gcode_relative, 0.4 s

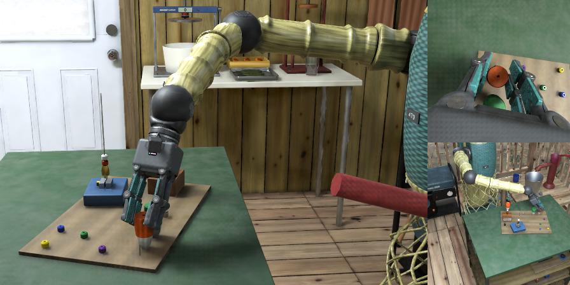R 866 267 80, 30 52 -80, 87 -50 0, 36. Camera 857 1235 531, -12 -95 -30, -99 13 0

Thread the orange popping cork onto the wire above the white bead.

G91 G1 X20.1 Y-11.8 Z69.3 A-0.1 B0.0 C-6.1 S32.3
